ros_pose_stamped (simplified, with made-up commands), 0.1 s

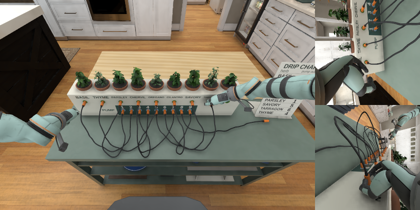R 574 -264 890, 49 8 -86, -17 98 0, 1, tips 18 31 89, 15 50 91, 5 38 52. L 443 374 936, 29 58 -76, -89 45 0, 8, tips 14 -25 90, 15 -54 92, 5 -36 62. Base. Head 0 45. Camera 112 1 1414, 65 0 -76, 0 -100 0
right_pose: {position: {x: 0.5741, y: -0.2643, z: 0.8899}, orientation: {x: -0.085, y: 0.962, z: 0.021, w: 0.259}}
right_gripper: {position: 0.0007}
right_thumb: {thumb_x: 0.0181, thumb_y: 0.0309, thumb_z: 0.0886}
right_index: {index_x: 0.0151, index_y: 0.0501, index_z: 0.0913}
right_middle: {middle_x: 0.0055, middle_y: 0.0382, middle_z: 0.0525}
left_pose: {position: {x: 0.4432, y: 0.3742, z: 0.9365}, orientation: {x: -0.494, y: 0.799, z: 0.180, w: 0.293}}
left_gripper: {position: 0.0077}
left_thumb: {thumb_x: 0.0144, thumb_y: -0.0248, thumb_z: 0.0900}
left_index: {index_x: 0.0146, index_y: -0.0539, index_z: 0.0916}
left_middle: {middle_x: 0.0053, middle_y: -0.0364, middle_z: 0.0623}
base: {forward: 0.0000, left: 0.0000, turn_left: 0.000}
head: {pan: 0.000, tilt: 0.778}

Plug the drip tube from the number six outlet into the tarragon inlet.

right_pose: {position: {x: 0.5772, y: -0.2668, z: 0.8905}, orientation: {x: -0.083, y: 0.962, z: 0.020, w: 0.260}}
right_gripper: {position: 0.0001}
right_thumb: {thumb_x: 0.0181, thumb_y: 0.0419, thumb_z: 0.0836}
right_index: {index_x: 0.0181, index_y: 0.0361, index_z: 0.0843}
right_middle: {middle_x: 0.0055, middle_y: 0.0377, middle_z: 0.0528}
left_pose: {position: {x: 0.4445, y: 0.3739, z: 0.9359}, orientation: {x: -0.494, y: 0.799, z: 0.181, w: 0.292}}
left_gripper: {position: 0.0079}
left_thumb: {thumb_x: 0.0143, thumb_y: -0.0248, thumb_z: 0.0900}
left_index: {index_x: 0.0142, index_y: -0.0539, index_z: 0.0916}
left_middle: {middle_x: 0.0053, middle_y: -0.0365, middle_z: 0.0620}
